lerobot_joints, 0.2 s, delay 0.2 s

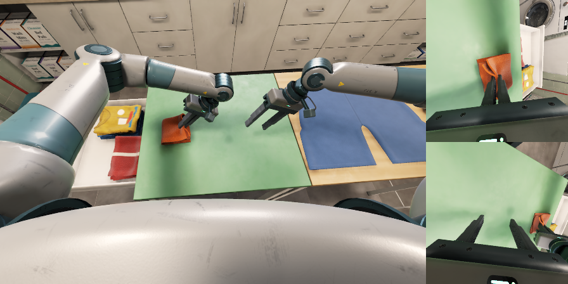R joints 76 56 -95 122 -92 59 56, 476 -177 910, -5 42 -90, -10 90 43, 75. L joints 76 11 -105 97 -102 113 -83, 502 131 863, -7 63 -77, -9 77 64, 5. Torso joints 762. Base. Head 0 63. Camera 119 -2 1467, 45 0 -89, 0 -100 0
{"right_j1.pos": 76.4, "right_j2.pos": 56.1, "right_j3.pos": -95.1, "right_j4.pos": 121.8, "right_j5.pos": -91.5, "right_j6.pos": 58.6, "right_j7.pos": 56.1, "right_grip.pos": 59, "left_j1.pos": 76.0, "left_j2.pos": 11.0, "left_j3.pos": -105.3, "left_j4.pos": 96.5, "left_j5.pos": -102.4, "left_j6.pos": 113.3, "left_j7.pos": -83.5, "left_grip.pos": 4, "t1.pos": 762.2, "forward.pos": 0.0, "left.pos": 0.0, "turn_left.pos": 0.0, "pan.pos": 0.0, "tilt.pos": 63.1}

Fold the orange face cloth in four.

{"right_j1.pos": 76.4, "right_j2.pos": 56.1, "right_j3.pos": -95.1, "right_j4.pos": 121.9, "right_j5.pos": -91.5, "right_j6.pos": 58.6, "right_j7.pos": 56.1, "right_grip.pos": 59, "left_j1.pos": 77.1, "left_j2.pos": 6.4, "left_j3.pos": -110.6, "left_j4.pos": 91.4, "left_j5.pos": -99.9, "left_j6.pos": 112.4, "left_j7.pos": -83.9, "left_grip.pos": 3, "t1.pos": 762.2, "forward.pos": 0.0, "left.pos": -0.1, "turn_left.pos": 0.0, "pan.pos": 0.0, "tilt.pos": 63.1}
